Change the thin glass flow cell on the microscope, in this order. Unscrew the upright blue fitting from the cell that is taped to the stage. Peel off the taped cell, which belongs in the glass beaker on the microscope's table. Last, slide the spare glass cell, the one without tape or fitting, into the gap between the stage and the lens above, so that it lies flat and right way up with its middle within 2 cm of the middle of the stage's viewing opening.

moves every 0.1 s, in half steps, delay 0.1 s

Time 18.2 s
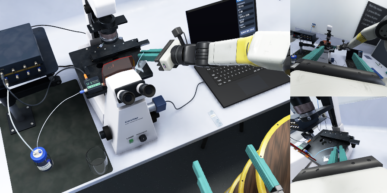C555 R494694440425548546552500585009e582604352 L537642317473509596596496527110e613575279

R492506501499448502500e496488602
R493506499500440500500e504490622
R493504499502440501500
R493504499502440501500
R493504499502440501500
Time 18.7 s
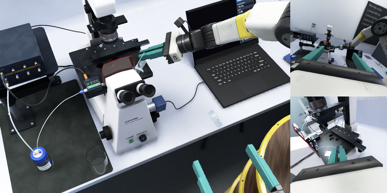C555 R494694438412547508509501600009e583601376 L537642317473509596596496527110e613575279

R494504498502442501500
R496502499503442503500e471558573
R496502499503442503500e470568569
R497502500503444503500e474574573
R497502500503444503500e479580574
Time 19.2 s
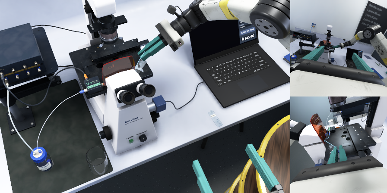C555 R494694437423547458453501588009e578614399 L537642317473509596596496527110e613575279

R497502503503444503500e483590575
R497502503503448503500e487596573
R498502506502452504500
R498500506502460504500
R502498504502468504500
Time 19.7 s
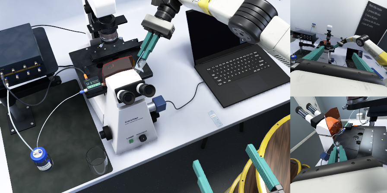C555 R495694436455547424414501551008e574639419 L537642317473510596596496527110e613575279

R508490499502482501500
R510482501
R506484500
hold
hold
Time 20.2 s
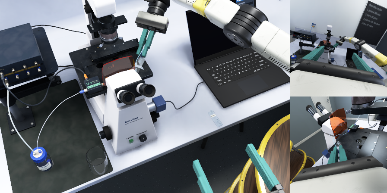C555 R494692436467547418407500537008e576650427 L537642317473510596596497527110e613575279

hold
hold
R504494498499514502500
R504494495499526502500e499410455
R506492490500528500500e507412456
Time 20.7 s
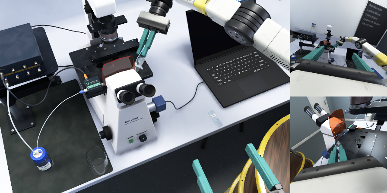C555 R494692437461546421410500544008e575645424 L537642318473510596596496527110e613575279

R505496491500530500500
R504496493500542500500
R505498491501552498500
R509498489501560498500e525406422
R508500488500568500500e533408412
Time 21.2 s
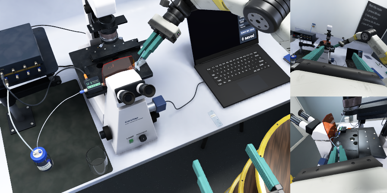C555 R495691434432546442435500576008e579619409 L537642317474509596596496527110e613575279

R510500488500574500500e541412409
R513500488500574497500e535428398
R513502488500574497500e530444391
R512502489500576497500e524460386
R513504490498570499500
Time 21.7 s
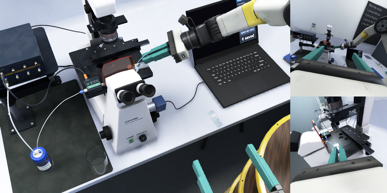C555 R497691431411546500500500600008e589596383 L537642317474509596596496527110e613575279

R512504492500556500500
R508502494501546498500
R508504494501542498500e476542369
R505510494500540500500e456584333
R501512493502536501500e456608336
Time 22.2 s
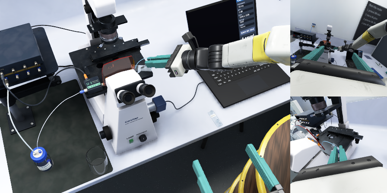C555 R501693429422548541547500588008e590597352 L537642317473509596596496527110e613575279

R500508494503522503500e471584396
R498506499503504503500e483540464
R499506502502478501500e485500529
R497506500500454500500e481478581
R497506500501442498500e477474610
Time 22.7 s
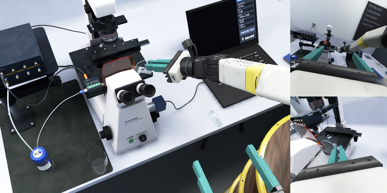C555 R500694427422546543548500588008e584610333 L537642317473509596596496527110e613575279

R497504500501438498500e475484615
R497504500501438498500e473500614
R498504499501438498500e470514609
R498504499502438501500e470526603
R498504499502440501500e469538597
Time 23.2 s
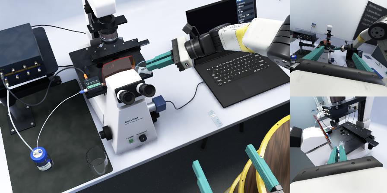C555 R500694426412547492491501600008e579606362 L537642317473509596596496527110e613575279

R500504500503440500500e470546590
R500504500503440500500e471554589
R502504501502440501500e474560586
R500504503502440501500e476566583
R503504503502440501500e491560590
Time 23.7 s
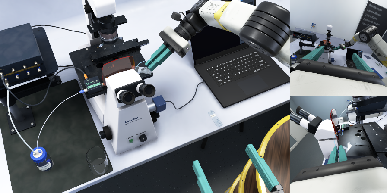C555 R501694424431546444437501578008e572618387 L537642317473509596596496527110e613575279

R502504504503442503500e506552600
R503504505503448503500e513548593
R502502507503460503500e513546577
R501494508503476503500e512526550
R499484510e513502525
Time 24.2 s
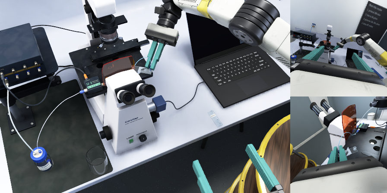C555 R501694424466547418408501539009e572632410 L537642317473510596596496527110e613575279

R504484501e509492508
R506490500
hold
hold
R493496499502526501500e519454487
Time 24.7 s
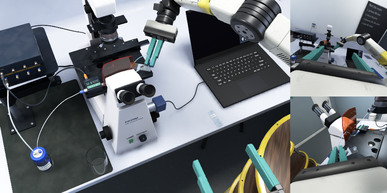C555 R501692425466547418408500538009e574631413 L537642317473510596596497527110e613575279

R484492500500552500500e534410463
R486490498500566500500e537402445
R483498501500574500500e536408431
R483500501500576500500e538416425
R485500503500576500500e540428423
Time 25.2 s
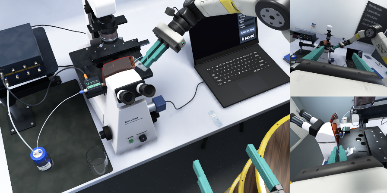C555 R496691425428546448441500581009e583610402 L537642317473509596596496527110e613575279

R486500504501576498500e535440419
R488500505501576498500e522456403
R488500505500578500500e507474390
R488504505500576500500e494494379
R492510503501566498500e483512382
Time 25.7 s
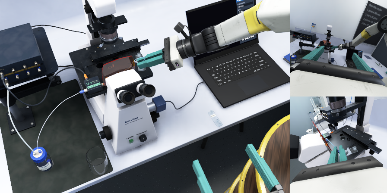C555 R492691426412546509510500599009e591595377 L537642317473509596596496527110e613575279

R494516500501552498500e470534382
R496514502500530500500e469538413
R494508500502506501500e478526468
R499506502502478501500e492502543
R497506500502454501500e499490597
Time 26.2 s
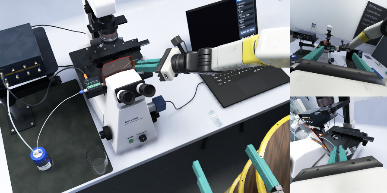C555 R491694426418547533538500593009e586599354 L537642317473509596596496527110e613575279

R496504499502442501500e499496612
R496504499503440500500e494510605
R496504499503440500500e484524592
R497504497503438500500e475538581
R501504496501438498500e469550573
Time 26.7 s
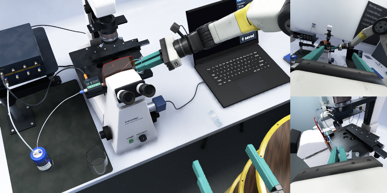C555 R490694425412546486484500599009e586599381 L537642317473510596596496527110e613575279

R507504495501438498500e466558571
R507504495500436500500e464568569
R507504495500436500500e463580571
R507504495501436498500e465588568
R508504497503438500500e468596568
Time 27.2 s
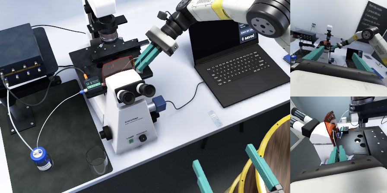C555 R491694424435546439431500573009e578615400 L537642317473510596596496527110e613575279

R507504498502442501500e472604566
R507502498502450501500
R507494501502472501500
R505482504500496500500
R500480506500524500500
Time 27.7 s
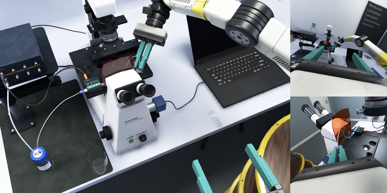C555 R492693423465547419408500540009e573637415 L537642318473510596596496527110e613575279

R498488509502548501500
R498492511502560501500e525404440
R498498517500568500500e529410433
R496500520500574500500e534414429
R499500520500576500500e537422426
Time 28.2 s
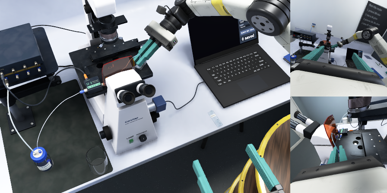C555 R490691427429546447440499580009e579615402 L537642317474509596596496527110e613575279

R500502521500576497500e534434424
R500502521500576497500e529448420
R500502521501576498500e517464412
R500504521501578498500e502484396
R503508518500570500500e486506390
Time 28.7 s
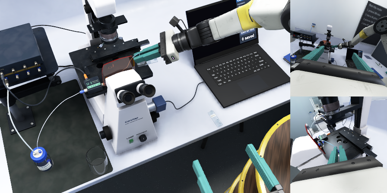C555 R489691433412546508509500600009e588598381 L537642317474509596596496527110e613575279

R504516511500550500500e473524408
R501518508500528500500e473528440
R499512504500508500500
R499504502502486501500
R497504500502460501500
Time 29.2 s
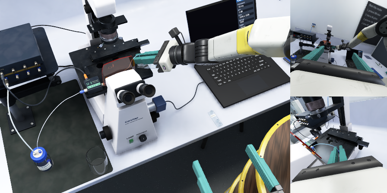C555 R490694435418547533538500593009e584600362 L537642317473509596596496527110e613575279

R496504499500444500500
R497504497501438498500
R497502497503438500500e487530589
R497502497502438501500e476546577
R497502497502438501500e470556575
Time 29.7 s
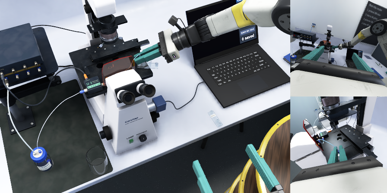C555 R490694433413547487485500599009e585601387 L537642317473509596596496527110e613575279

R498502499502440501500e469566573
R498502499503440503500e468574570
R500502500503440503500e468584570
R499502502503442503500
R500502503503446503500
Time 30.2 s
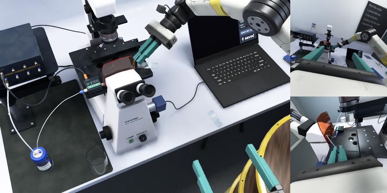C555 R491694432435547439432501573009e578619406 L537642317473509596596496527110e613575279

R499502504503450503500
R499502504503458503500
R498500506503468503500
R499494507502480504500
R496484507502494504500
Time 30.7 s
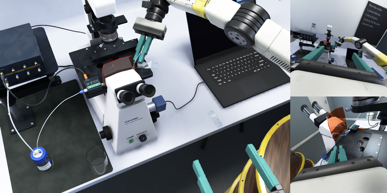C555 R491694431466547418408501539009e574646423 L537642317473510596596496527110e613575279

R503484503
hold
hold
hold
hold
hold
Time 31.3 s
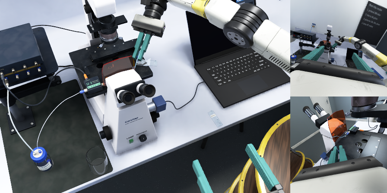C555 R491692432466547418407499538009e575648425 L537642317473510596596496527110e613575279

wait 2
R511498502498512499500
R520496507498526499500
R526494507500530500500e507412456
R525496508501536498500
R522496511501546498500
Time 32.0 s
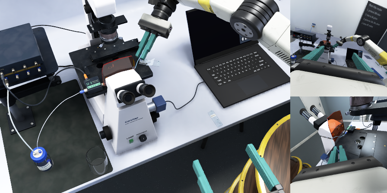C555 R494691433454546424415500552009e576633418 L537642317473509596596497527110e613575279

R525496511500554500500
R516498509500564500500e533408434
R506498508501572498500e534414421
R502500504500574497500e535424417
R502502504498574499500e534436418
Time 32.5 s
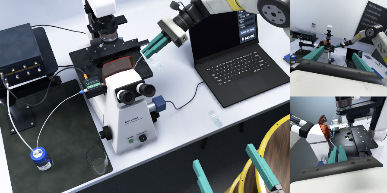C555 R498691436420546461456500590009e585606401 L537642317474509596596496527110e613575279

R502502507500576500500e527450413
R505502507501574498500e514466404
R505502504500566497500e499484399
R502500504498560499500e486504396
R498502506500554500500e468526383
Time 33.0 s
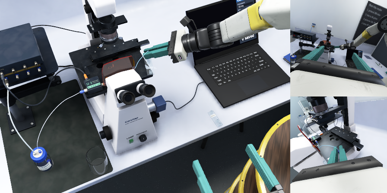C555 R498691438414547520523500597009e592594376 L537642317473509596596496527110e613575279

R493506505501548498500e449558356
R490504502500546500500e442594331
R486498501502546501500e450610341
R487502500503534503500e465594391
R493512499503518503500e474566444
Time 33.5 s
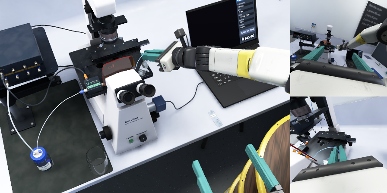C555 R497693439433548556565501576009e581610339 L537642317473509596596496527110e613575279

R497514503
R497506500502502501500
R497506500501492498500
R496506499501478498500e490500521
R493506499500464500500e485496539
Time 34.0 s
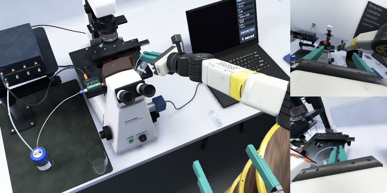C555 R496694439436547561569500572009e578618332 L537642317473509596596496527110e613575279

R494506498500452500500e482486564
R494506498500446500500e481482587
R494508498501444498500e485478606
R494506498501440498500e485486616
R494506498501438498500e480504612
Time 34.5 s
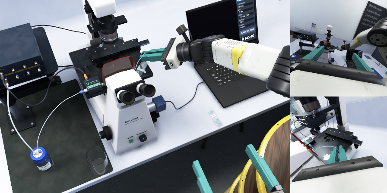C555 R496694438416546528532501595009e576612351 L537642317473509596596496527110e613575279

R494506498501440498500e478520608
R496506499502440501500e478532602
R496506499502438501500e478544600
R497506500503440500500e479552595
R497506500503440500500e483558591
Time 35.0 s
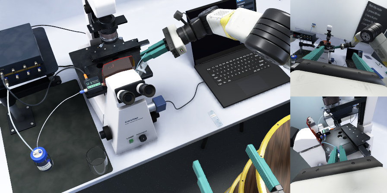C555 R496694436415547476474501597009e572616380 L537642317473509596596496527110e613575279

R505504494502438501500e486564590
R508506494500438500500e493568594
R511506494500438500500e508564604
R510506495500442500500e519562606
R511506496501448498500e522570598
